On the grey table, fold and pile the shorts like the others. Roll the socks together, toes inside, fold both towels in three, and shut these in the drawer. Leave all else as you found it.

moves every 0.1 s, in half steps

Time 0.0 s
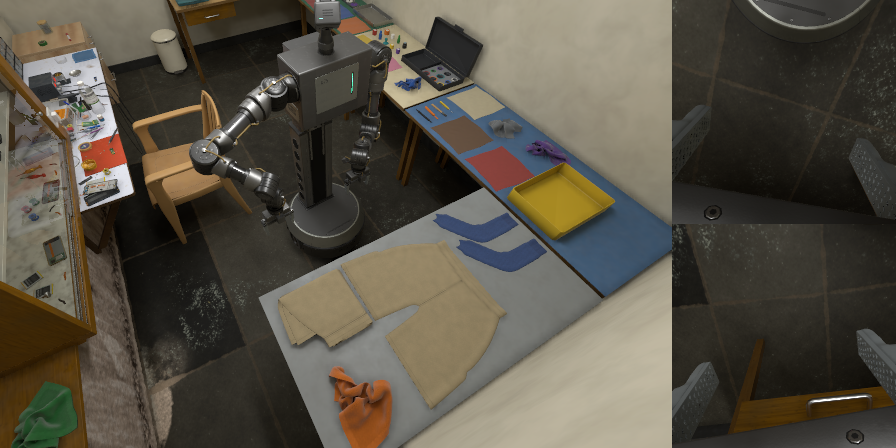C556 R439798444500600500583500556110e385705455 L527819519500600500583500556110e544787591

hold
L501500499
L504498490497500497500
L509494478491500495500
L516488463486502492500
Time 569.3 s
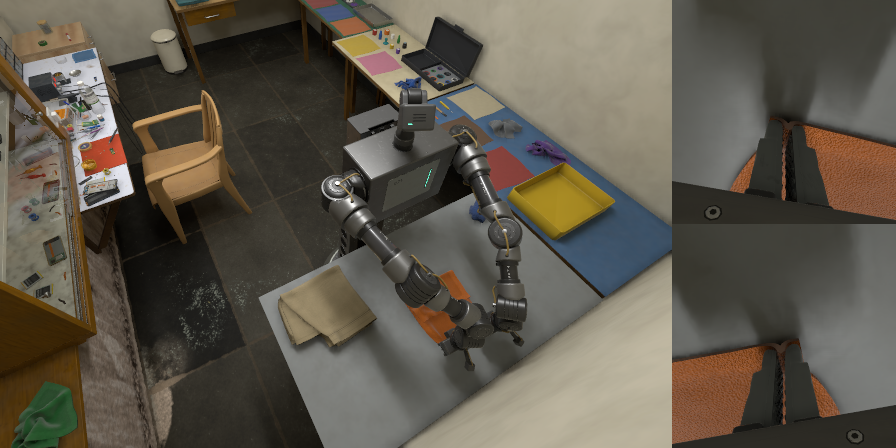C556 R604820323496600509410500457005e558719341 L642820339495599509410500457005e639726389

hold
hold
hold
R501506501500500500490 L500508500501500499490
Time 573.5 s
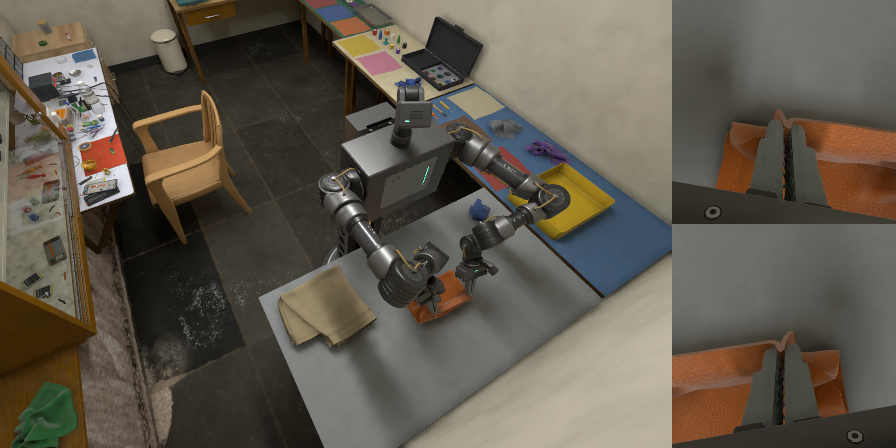C556 R592797349534585459414511451004e543701335 L629797367509584447407488464004e679716416

R512500478 L512500478 B488500500
R515498478 L513500477 B487500500
R516500474 L515500475 B486500500
R515498473 L515500473 B485500499
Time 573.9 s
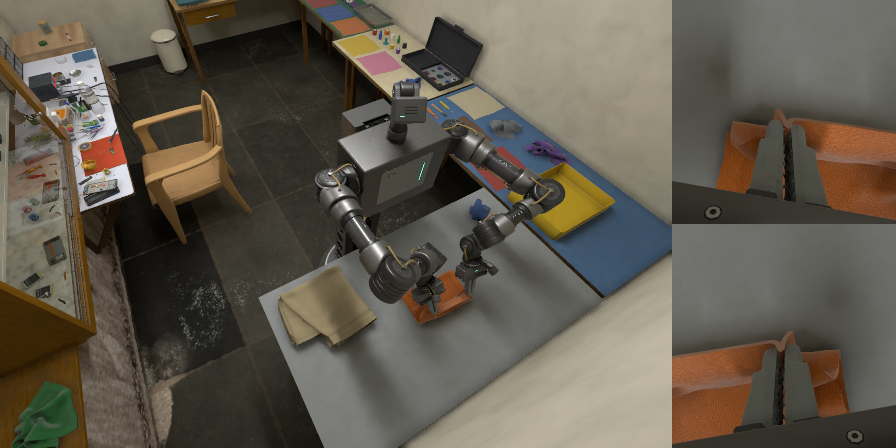C556 R592797349535584459414511451004e537702338 L629798367509584447407488464004e678716422

R516498471 L516498471 B485500499
R515498470 L515498470 B484500500
R516500468 L516500468 B484500500
R517500470 L517500470 B484500500
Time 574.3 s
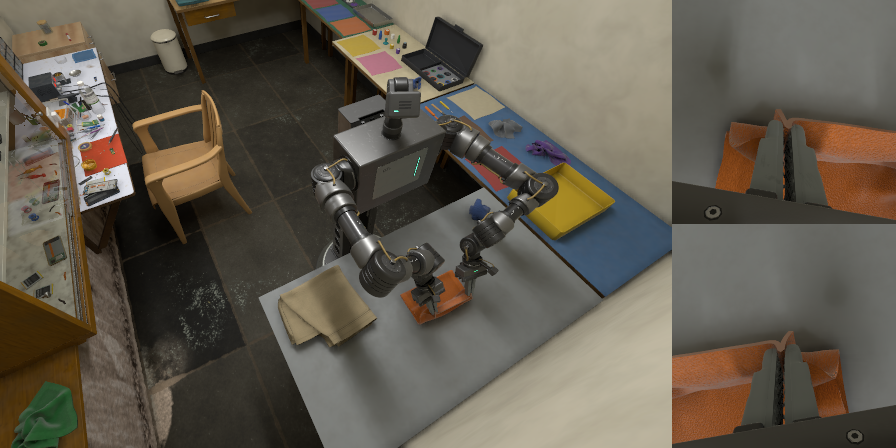C556 R592797349535584459414512451004e531702343 L629797367509584447407488464004e675717429

R517500470 L517498470 B484500500
R517500470 L517500470 B483500500
R516498471e499494499 L516500471 B484500500
R515498473e501494499 L515498473 B485500500
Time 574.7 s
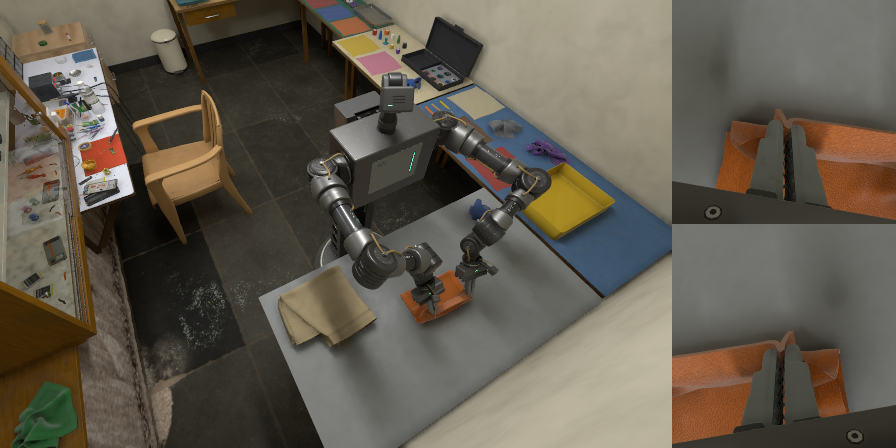C556 R592797349535584459414512451004e526703348 L629797367509584447407488464004e672717436

R516498471e497500497 L515498473 B486500500
R513500474 L515500473 B487500500
R512500476 L512500476 B488500500
R512500478 L511500477 B488500500
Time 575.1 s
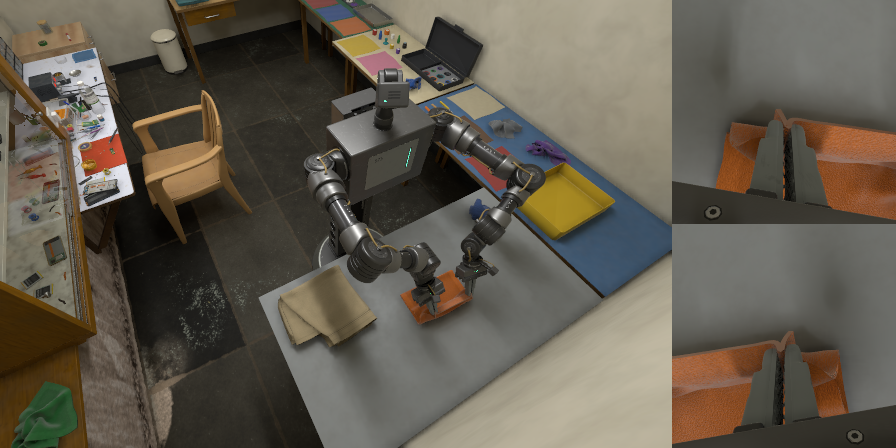C556 R592797349535584459414512451004e522703353 L629797367509584447407488464004e668717440

R511500483 L509500481 B489500501
R509498484 L509500484 B491500501
R508500486 L508498486 B493500500
R507500487 L505500489 B494500500
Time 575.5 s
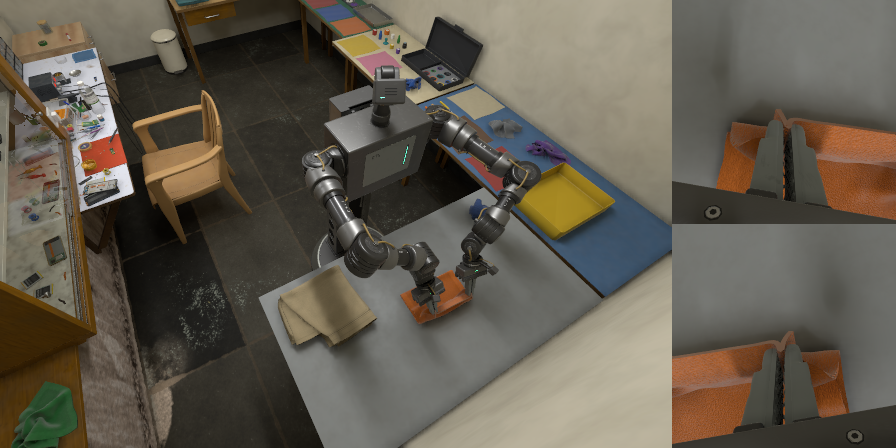C556 R592797349535584459414512451004e521703357 L629797367509584447407488464004e666717443

R504502493 L503500491 B496500500
R503500497 L501500496 B498500501
R501500499
hold
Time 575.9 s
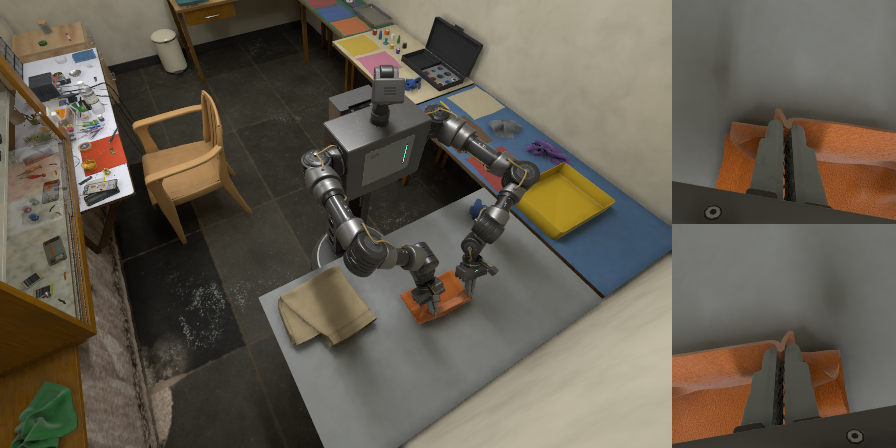C556 R592797349535584459414512451004e520703358 L629797367509584447407488464004e665717444

hold
hold
hold
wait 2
Re494512495
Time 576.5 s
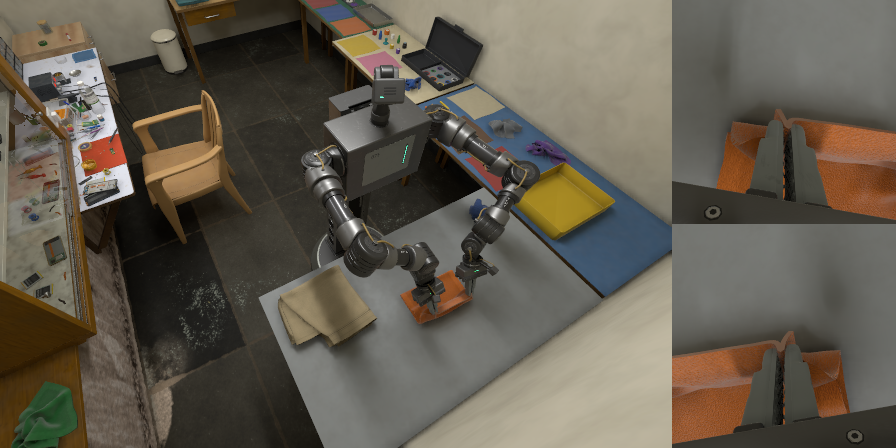C556 R592797349535584459414512451004e520703358 L629797367509584447407488464004e665717444

Re478536491
Re470558491
Re469566492
Re472566495
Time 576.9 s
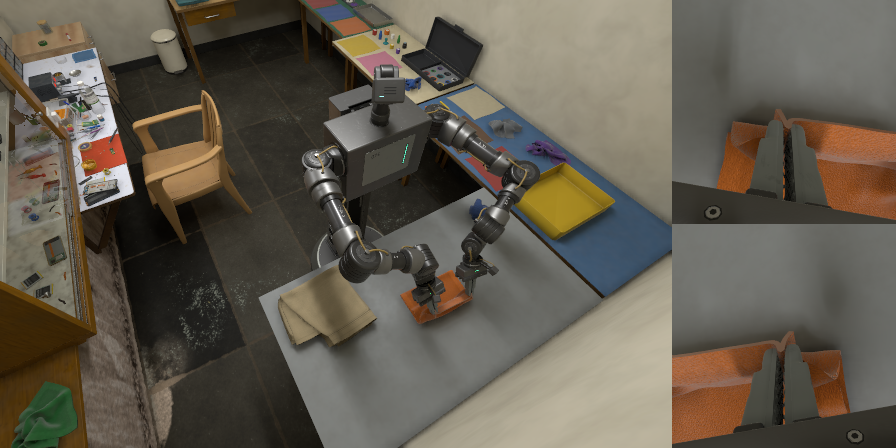C556 R592798349535584459414512450004e516713356 L629798367509584447407488464004e665717444

Re476562499
Re480562503
R499500501499500499500e483558506 L499500504
R495500509496500496500 L495500509494500497500
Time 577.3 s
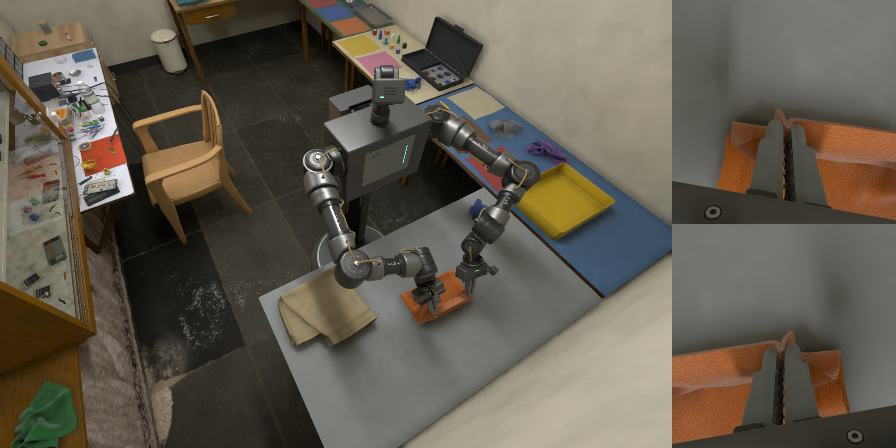C556 R592797349535584459414512451004e511725356 L629797367509584447407488464004e665717444

R492500517490498493500 L491502516490502496500
R489502526486498492500 L487504526483502495500
R487506532483498489500 L487504532480502495500
R484508532481498488500 L484506534479502494500
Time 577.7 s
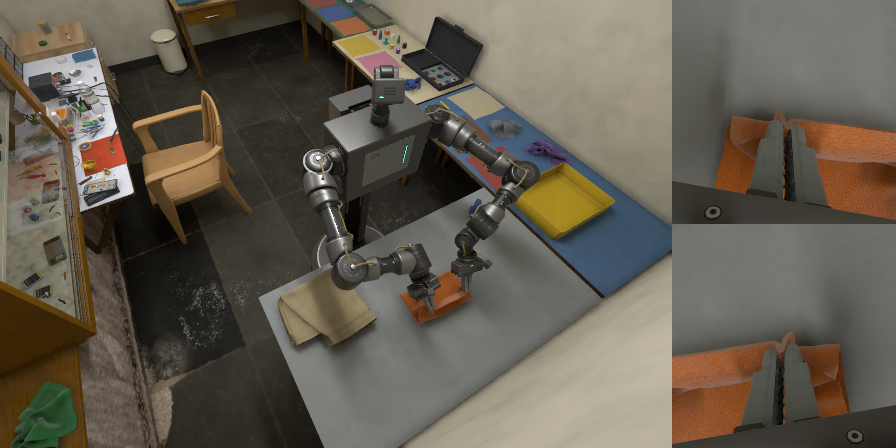C556 R590798353540578452415512449004e509729357 L627798371512578439407488466004e668720448

R485508530481498488500 L484508532479502494500
R485510530483498489500 L483510530480502492500
R487510529481500491500 L484510529480502492500
R487512529481500491500 L484512529480502492500e511524521
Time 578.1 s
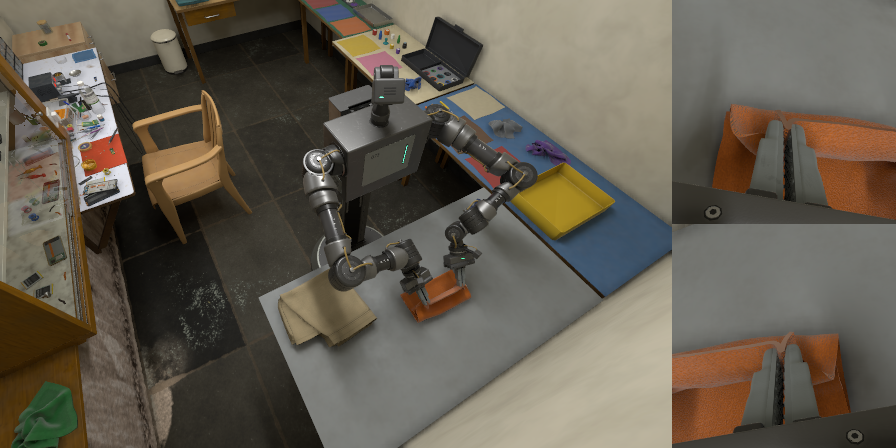C556 R587800359546568443416511447004e508735358 L624800377516568429406489469004e670726453

R488512527481500491500 L485514527480500492500e506514511
R488516527483500492500 L485516527481500494500
R489516523484500493500 L485516525484500493500
R491516519489500495500 L491514519489498495500
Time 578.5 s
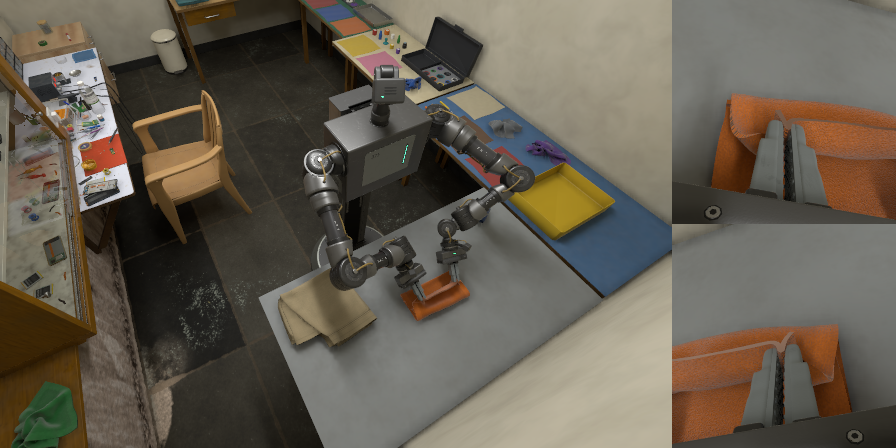C556 R585803364549559436417510446004e509742361 L621803382519559422405490470004e669727451

R492514514490502496500 L492510512490498496500e457484446
R493514513491502497500 L493510510490500496500e462520467
R495514514490500496500 L490512510490500496500e470568494
R496512516490500496500 L496514513490498496500e471602514
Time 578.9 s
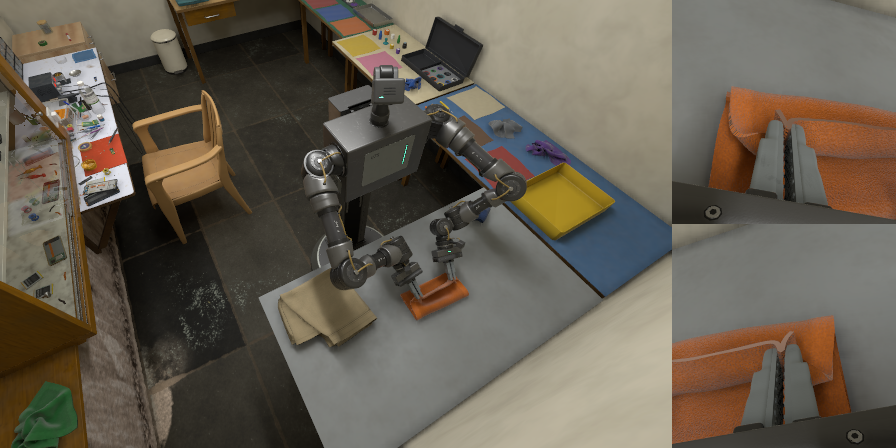C556 R583806367550552431416508446004e511746363 L619806386521553418405492470004e663731446

R496514516490500496500 L499516513489498495500e464602512
R493518513491502497500 L488518510490500496500e465602525
R493516510491500497500 L475518506490502499500e485626580
R495514509494500497500 L496512507490498496500e502636626
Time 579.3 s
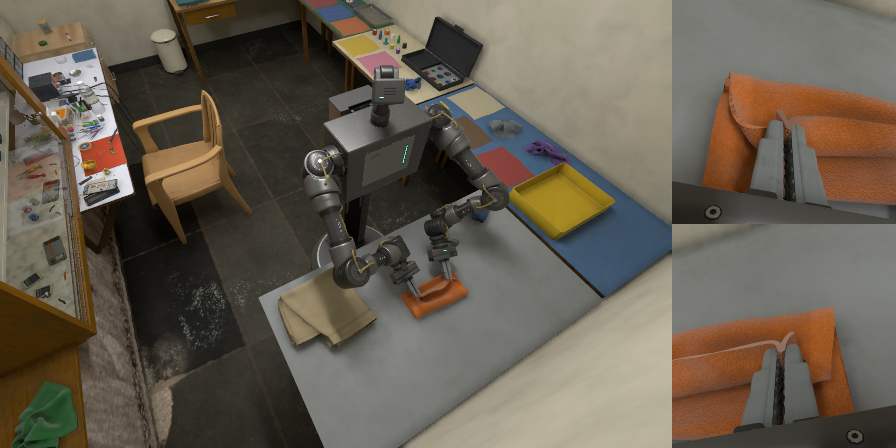C556 R582809369550547427416507446004e513750366 L616810388523548415405492470004e658753453

R500504506494500497500 L517504508e505590603
L519498504496498496500e503536549
R500502500
hold
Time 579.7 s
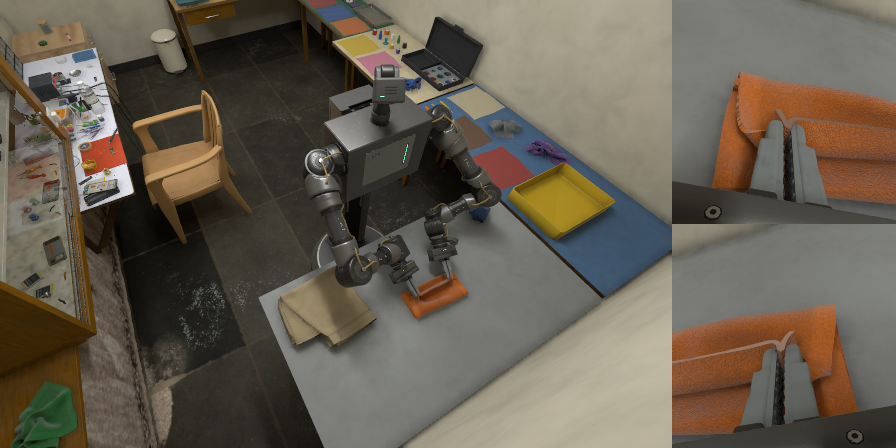C556 R582810370551544426416506446004e514750367 L618810389525545415405494468004e658764466

hold
hold
hold
hold
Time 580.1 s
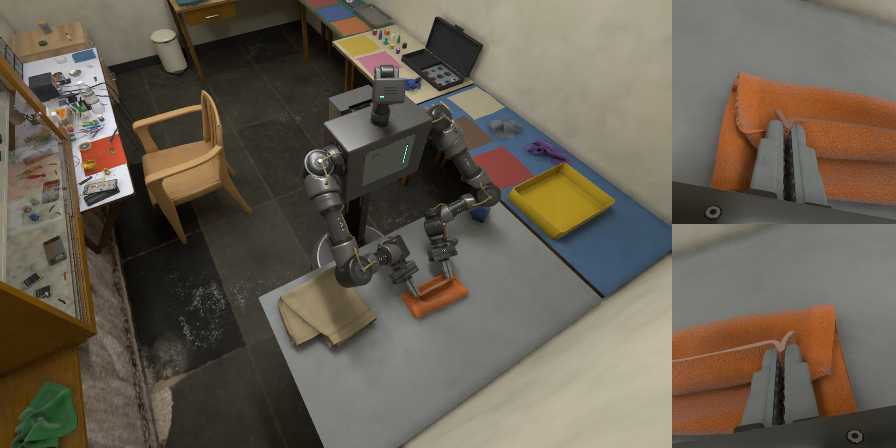C556 R582810370551544426416506446004e514750367 L618810389526545415405494468004e658764466

hold
R497500500 L497498500
R497500500
hold
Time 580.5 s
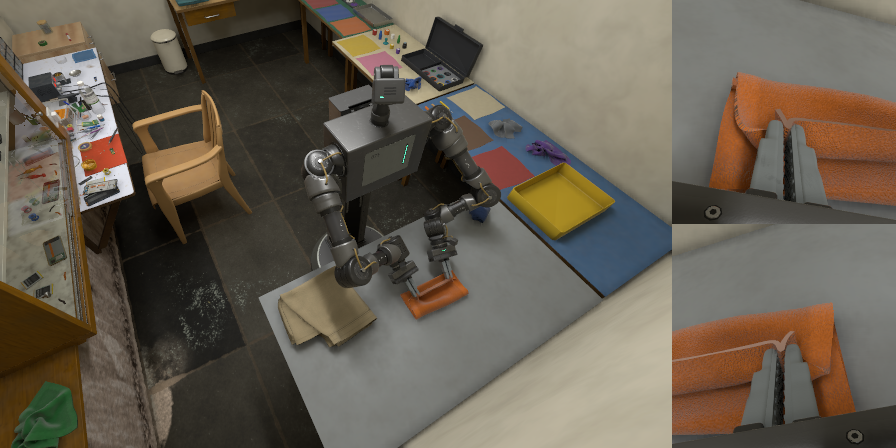C556 R582810370551545426416506446004e514750367 L618810389526545415405494468004e658765466

hold
R500500500501500501530 L499500499500502500530
L500500500500500500500
R500500500500500500500 L500500500
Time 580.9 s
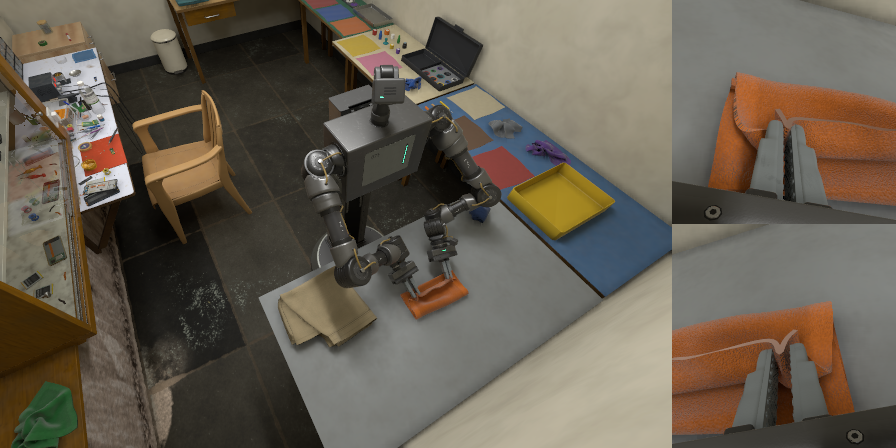C556 R581810370550545426416506446012e514750367 L618810389525545414405494469004e658764466

hold
hold
hold
hold
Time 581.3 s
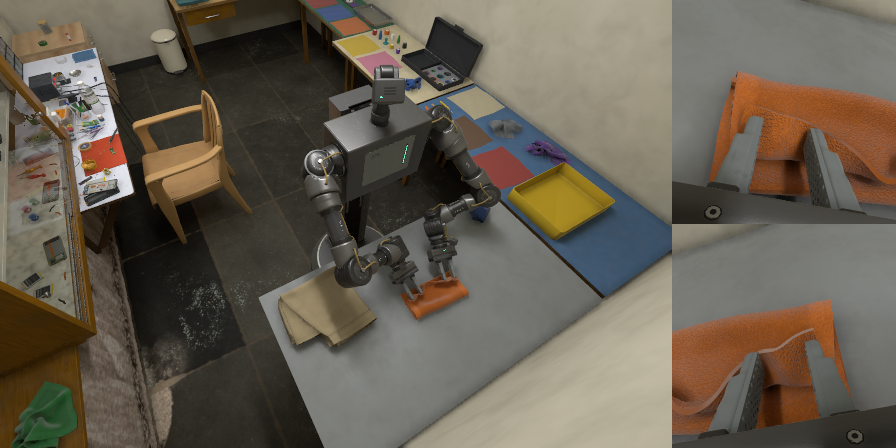C556 R581810370550545426416506446034e514750367 L618810389526545415405494468034e658765466

R496498502 L503500503
R490498502 L506500508e508506515
R483500501 L510500512e509510525
R483500501 L510498515e509510528
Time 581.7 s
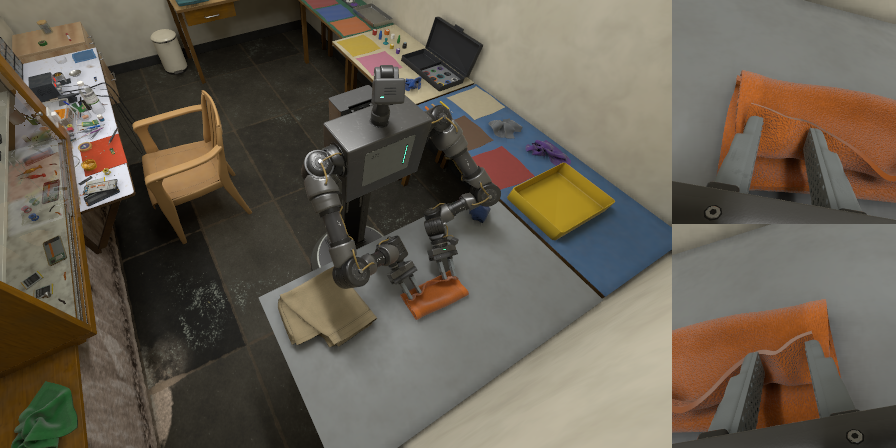C556 R580810370550545426416506446034e512751366 L619810390526545415405494468034e659766469

R487500502 L507498510e506506520
R494500500 L504500504
hold
hold
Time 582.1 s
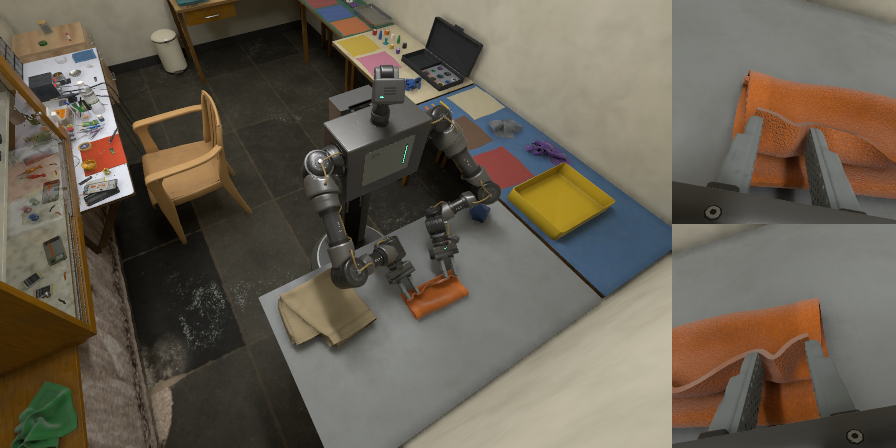C556 R578810370551545426416506446034e511751366 L620810392525545415405494468034e660766471

hold
hold
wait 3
R495500511501500501500 L496500510501500501500
R489500523504500501500 L492500523504500501500e496518521
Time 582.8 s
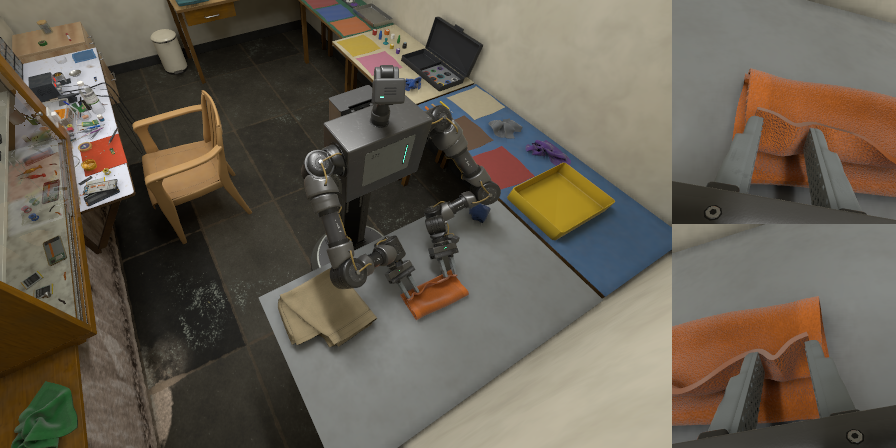C556 R578810371550546427416506446034e510752366 L620810393525546415405493468034e659767471

R480500533509500503500 L488500536506500503500e494530538
R477498539510500504500 L486498541507500504500e490534546
R477496539510500504500 L486498541510500504500e489536547
R479496537510500504500 L487496540510500504500e482538549
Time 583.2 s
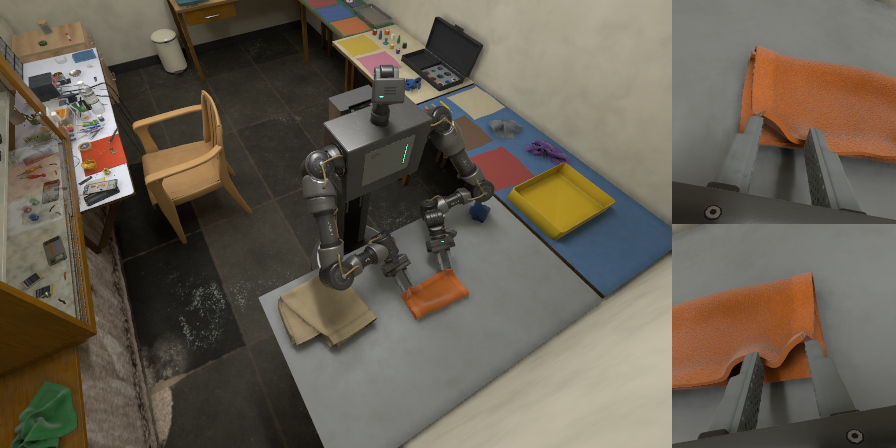C556 R573810379549552430416508447034e500761369 L617810401524552418405493468034e657773480

R481494535510500504500 L487494534510500504500e478542550
R484492529509500505500 L490494529509500505500e475540550
R487488526509500505500 L492494520507500504500e481528537
R488486522509500503500 L498494511e491512519
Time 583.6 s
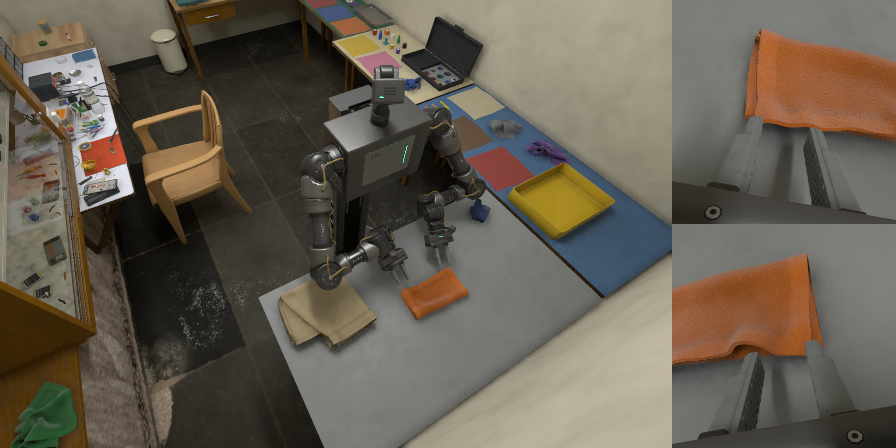C556 R570808385546559433415508448034e490770375 L615809406522557421406492468034e653780489

R493488513 L499496504501500501500e497504506
hold
hold
hold
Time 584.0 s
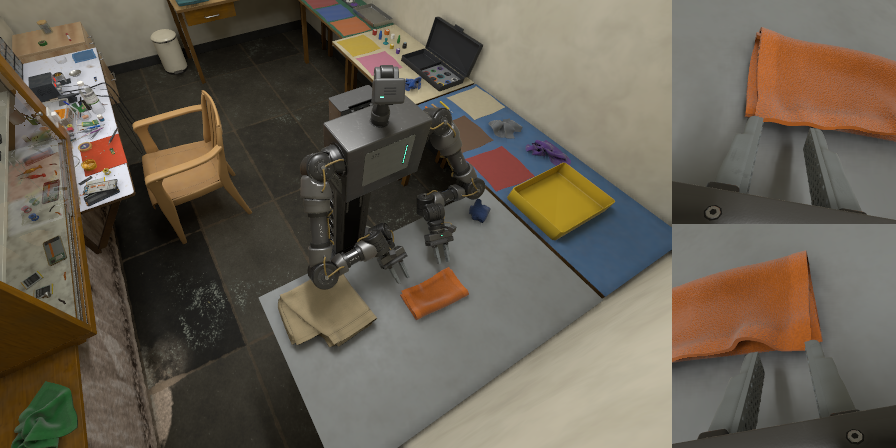C556 R569807386546559434415509448034e488772376 L615808406521558421406491468034e653780490

hold
B497500500
B490500500
B479500500
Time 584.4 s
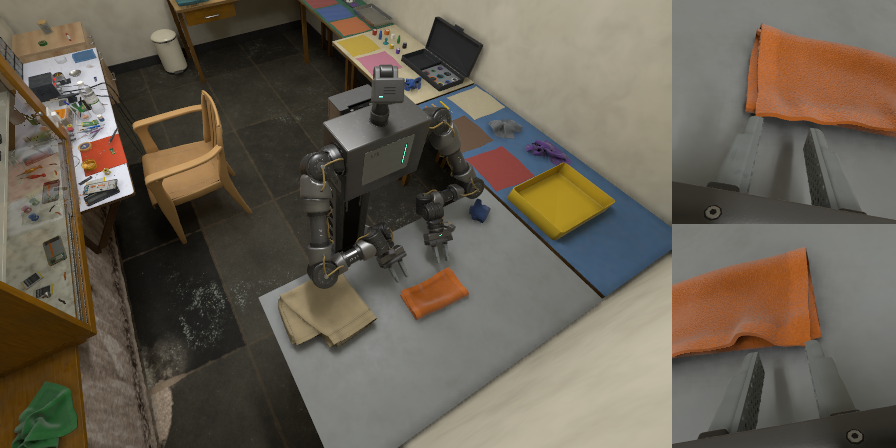C556 R568807388546560435415509448034e487772378 L614809408521558421406491468034e652780491

B467500500
B457500500
B449500500
B443500500
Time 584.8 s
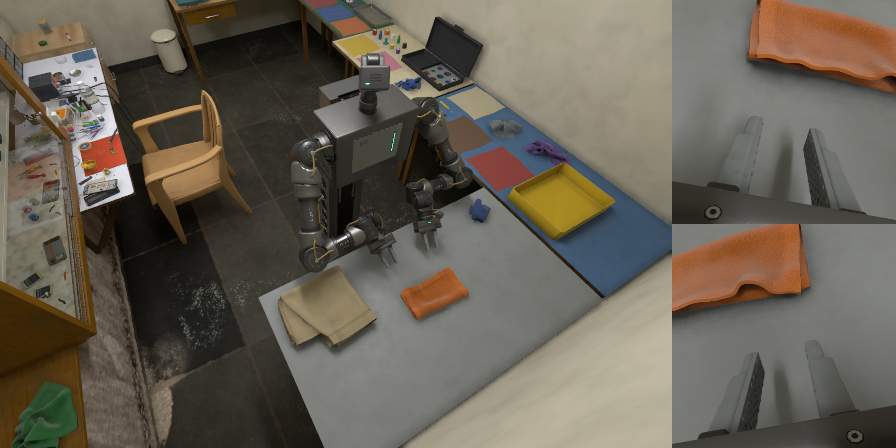C556 R558807405547559434415509448034e478772393 L604808426521558421406491468034e643780507

B439500500
B435500500
B434500500
B435500500
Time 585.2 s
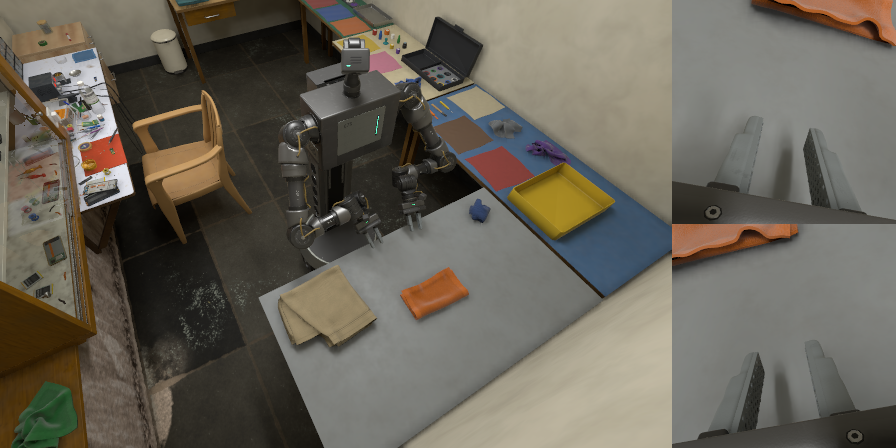C556 R544807430547559434415509448034e465772417 L590808451521557421406491468034e629780531

B439500500
B444500500
B451500500
B460500500
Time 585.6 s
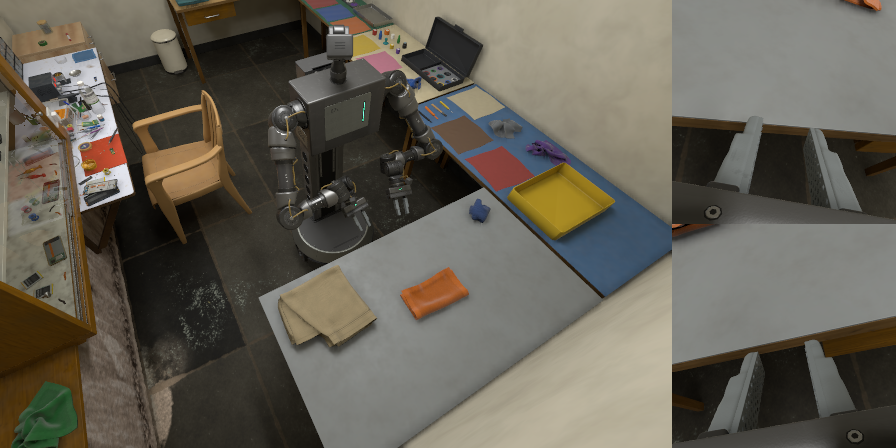C556 R533807451547559434415509448034e452772439 L578808472522557421406491468034e617780553

R503502497501500501500 B470500500
B481500500
B492500500
hold
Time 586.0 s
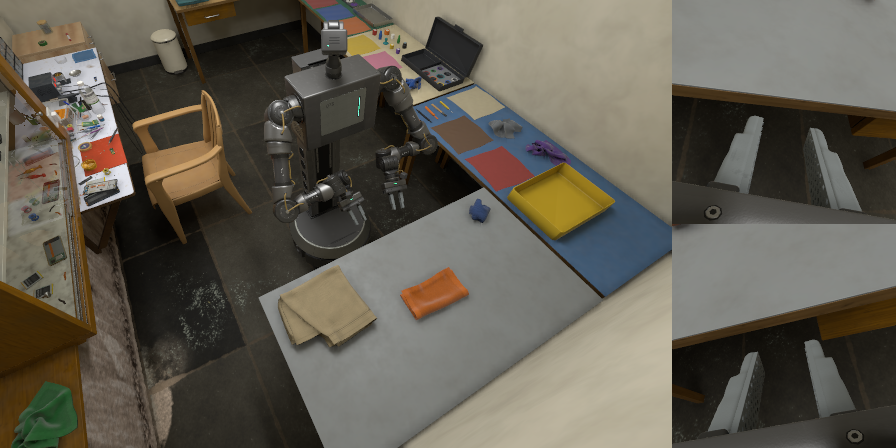C556 R529807457546560434415509448034e448772448 L575808478522557421406491468034e612781561

R500502497
hold
hold
hold
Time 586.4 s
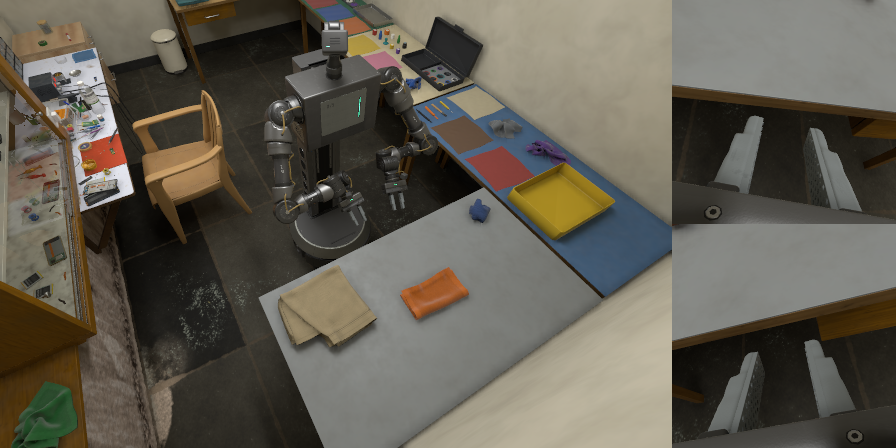C556 R529807457546560435415509448034e448772447 L575808477522557421406491468034e612781560

hold
hold
R500502500
R497510506506502500500
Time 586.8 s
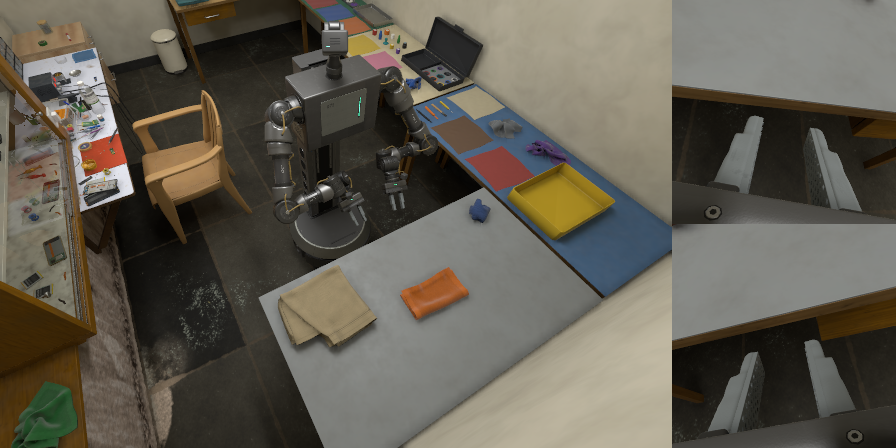C556 R529807456546560435415509448034e448772447 L575808477522558421406491468034e612781560

R495526511517508499500
R492546520531514496500e474520519
R491562530542520493500e467522524
R491574536552524488500e456528530
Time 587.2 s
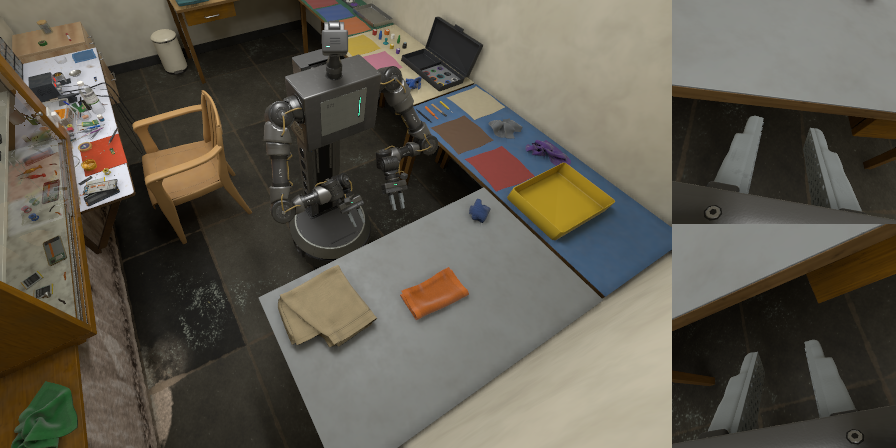C556 R528817461541573445411522461034e443776451 L575808477522558421406491468034e612780560

R494580538559530481500e445534541
R497580535563536474500e436536550
R498574526563542466500e427534557
R496566504555546459500e420528562
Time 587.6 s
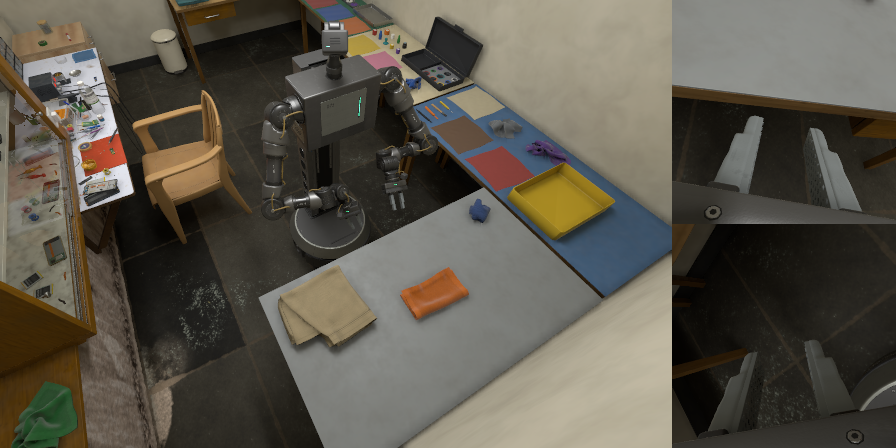C556 R527833467545583468412548500034e431783461 L575808477522558421406491468034e612780560

R488556475545552455500e414522565
R470546444532556451500e413516569
R446538417518558451500e412510571
R418530398503558453500e412502571
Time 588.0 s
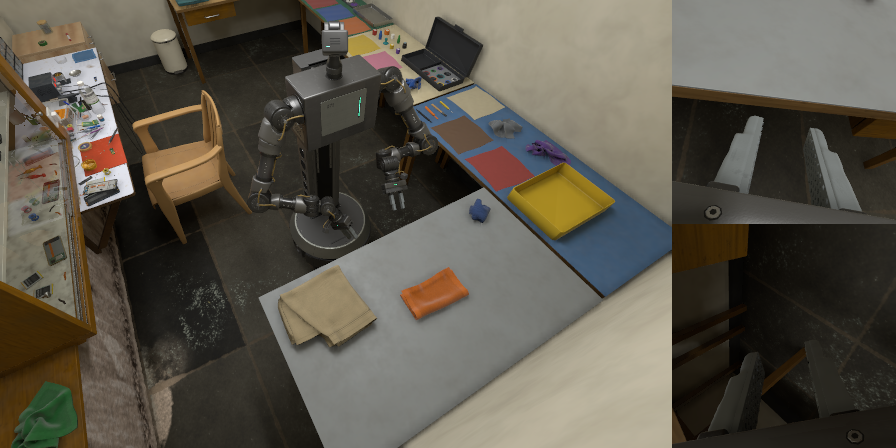C556 R520843455558573465440568541034e414787474 L575808477521558421406491468034e612781560

R392518390489556459500e419496569
R369508391479552467500e426490565
R357498398471546475500e433488560
R356488414467540483500
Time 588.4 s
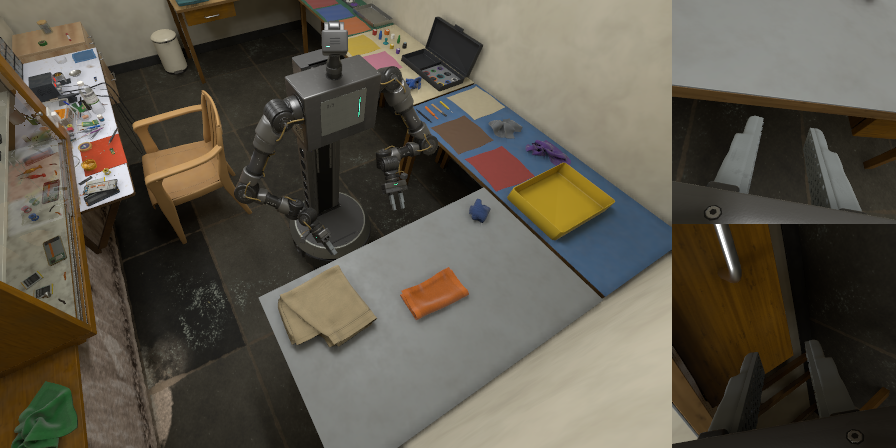C556 R495844434556554437471584546034e398785486 L575808477522558421406491468034e612780560

R368480433467532488500
R388478450472526495500
R417480466477518498500
R448488482484512499500
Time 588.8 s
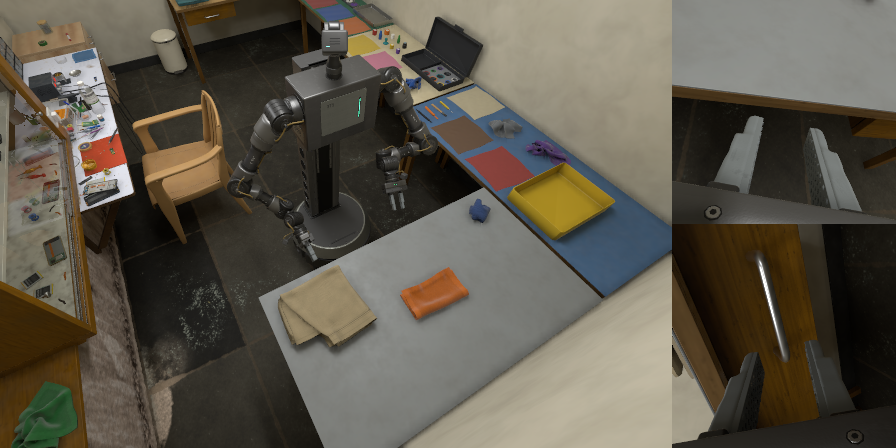C556 R474840425547539421481592534034e390782493 L575808477522558421406491468034e612781560

R477494492
R496498499
hold
hold
hold
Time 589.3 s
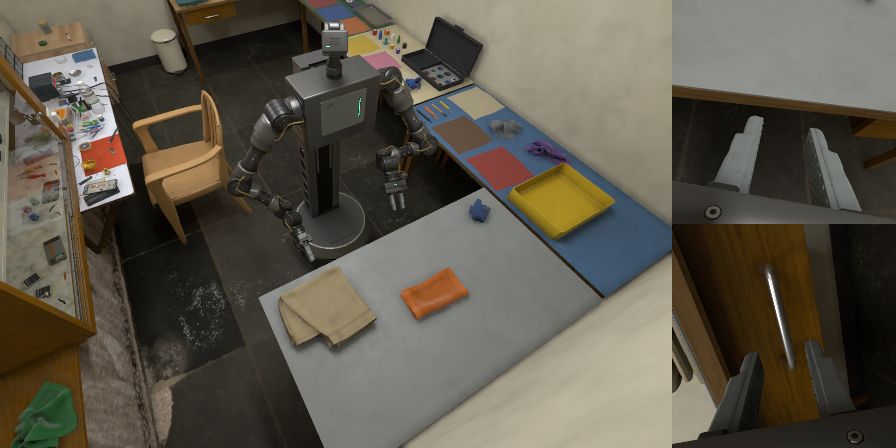C556 R473840424545537419482593532034e390782494 L575808477522558421406491468034e612781560

R504504493500500500508
R509506484
R515510473
R517514467
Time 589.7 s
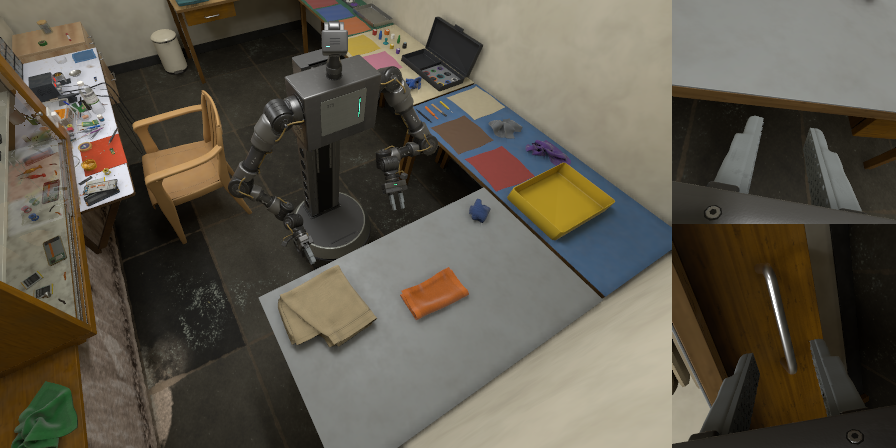C556 R474841422545537419482593532042e392783493 L575808477522558421406491468034e612781560

R520516464
R521516463
R521516463
R521516463
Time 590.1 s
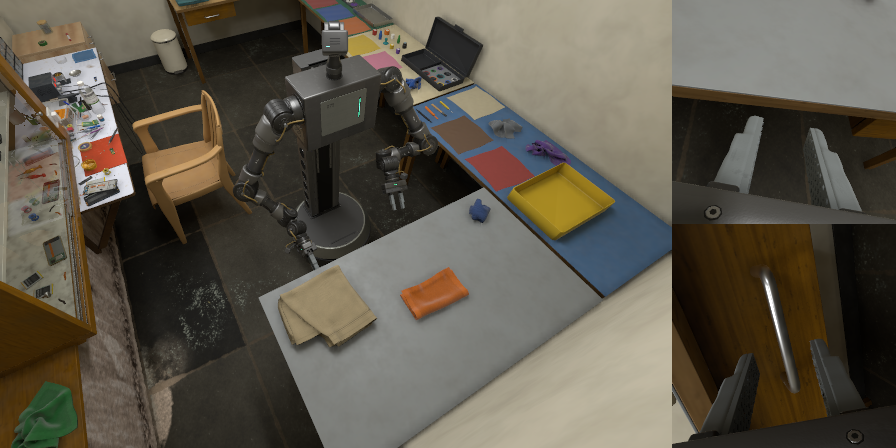C556 R479844414545537419482593532042e398785489 L575808477522558421406491468034e612781560

R520516464
R520514461
R521516463
R520516464
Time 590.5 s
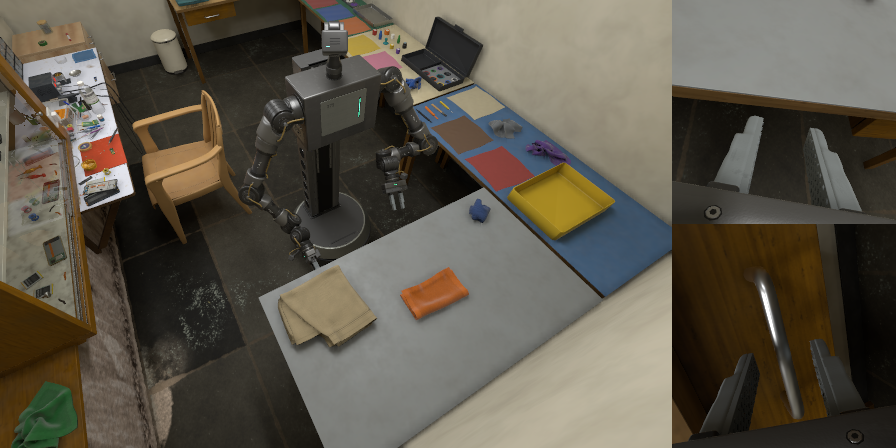C556 R483847406545537419482593532042e404788485 L575808477522558421406491468034e612781560

R516512471
R512510478
hold
R501502496
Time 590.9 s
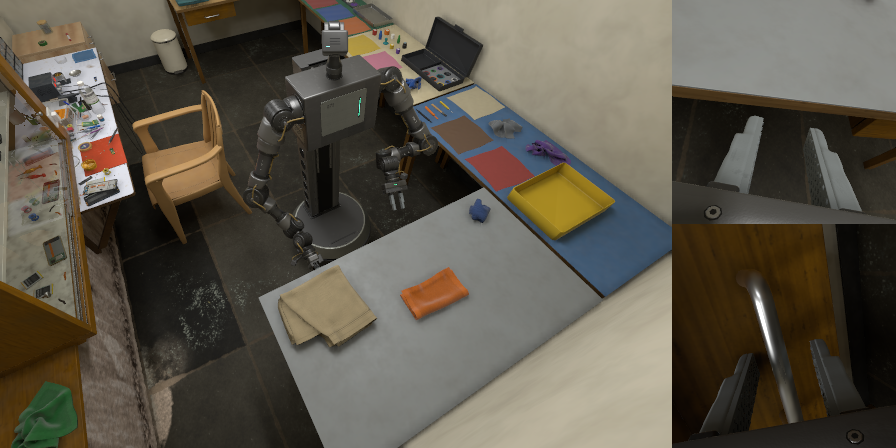C556 R486850402545537419482593532042e409789483 L575808477522558421406491468034e612781560

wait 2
R500500500500500500460
R500500500500498500460
R500500500500500500460
R500498500500500500460
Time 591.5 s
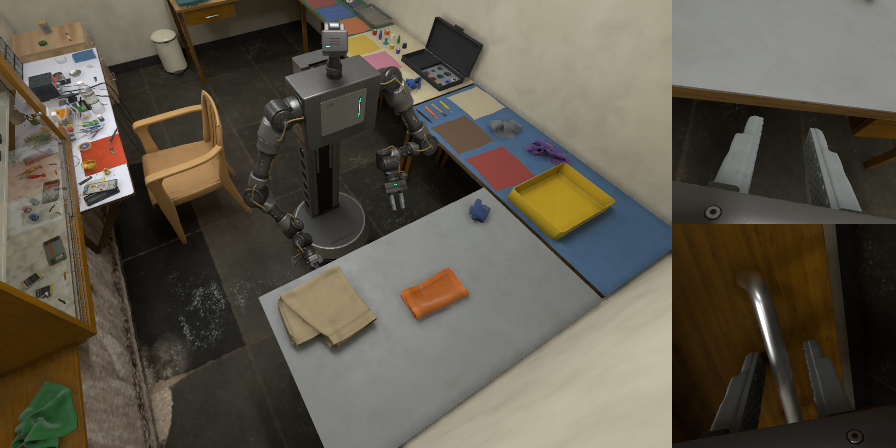C556 R486850401546537419482593532025e409789483 L575808477522558421406491468034e612781560

hold
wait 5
R500500503
R499500504
R496500510
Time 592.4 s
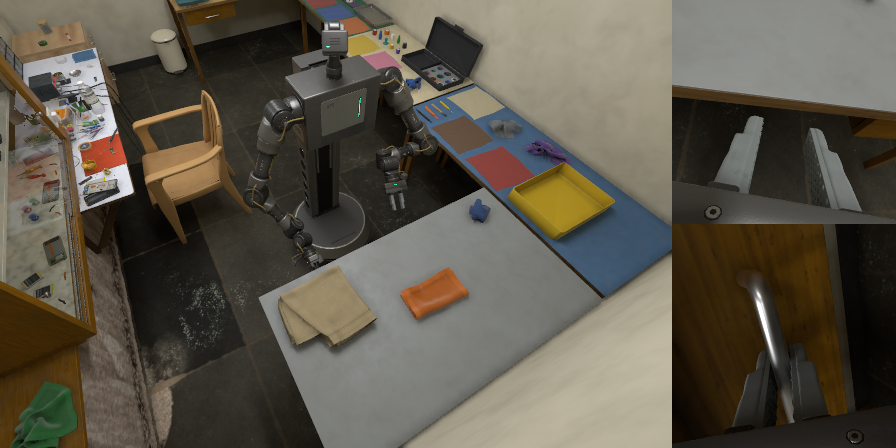C556 R486850401546537419482593532012e409789483 L575808477522558421406491468034e612781560

R493500513
R489500520
R487500529
R483500536
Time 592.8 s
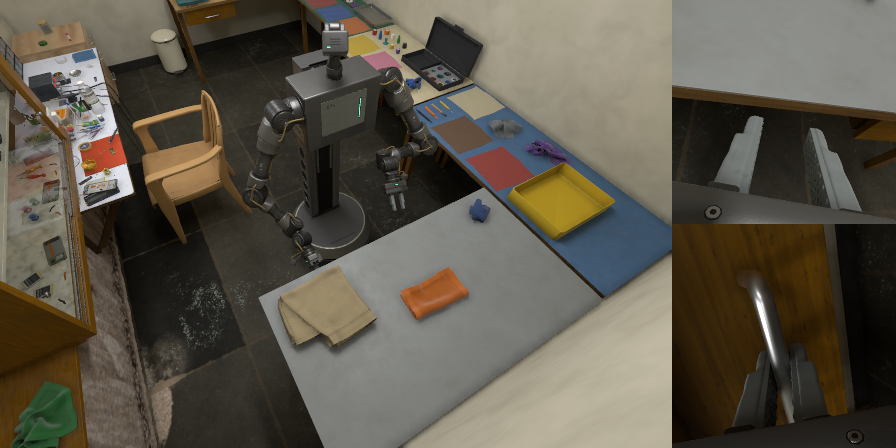C556 R485850403546537419482593532012e408788484 L575809477522558421406491468034e612781560

R480500539
R479500540
R477500545
R475500547
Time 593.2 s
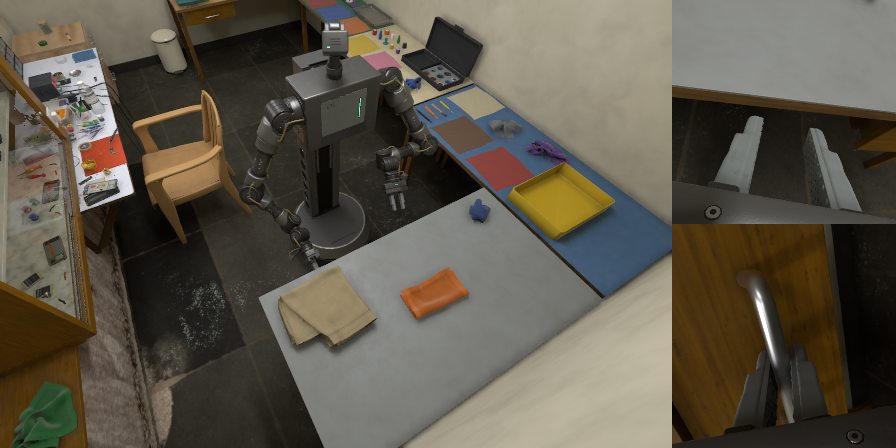C556 R482849408546537419482593532012e404788487 L575809477522558421406491468034e612781560

R472500550
R472500550
R472500550
R472500550
